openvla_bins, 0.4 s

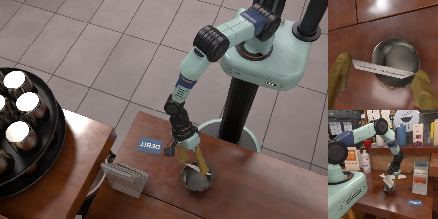R 92 171 1100, 28 83 49, -60 -24 76, 83. Camera 1167, -3 -50 -87

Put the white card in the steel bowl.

136 150 141 128 128 128 201
